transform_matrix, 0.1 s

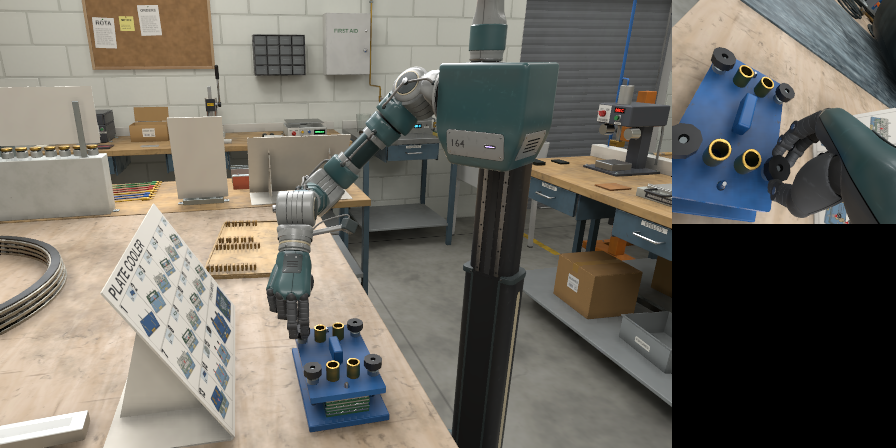R 546 -59 86, 1 1 -100, 74 67 1, 20, tips 14 30 124, 24 67 125, 6 64 125, -10 40 58, -21 41 52. Base. Camera 1042 529 545, -67 -67 -32, -71 71 0
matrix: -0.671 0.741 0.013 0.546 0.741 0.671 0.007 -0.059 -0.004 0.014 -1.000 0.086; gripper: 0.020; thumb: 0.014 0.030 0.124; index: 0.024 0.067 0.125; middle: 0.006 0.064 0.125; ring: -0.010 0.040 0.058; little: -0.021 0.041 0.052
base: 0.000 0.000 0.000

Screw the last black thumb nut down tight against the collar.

matrix: -0.267 0.964 0.014 0.545 0.964 0.267 0.004 -0.058 0.000 0.014 -1.000 0.087; gripper: 0.005; thumb: 0.017 0.047 0.119; index: 0.023 0.056 0.122; middle: 0.006 0.057 0.122; ring: -0.010 0.041 0.057; little: -0.021 0.041 0.051
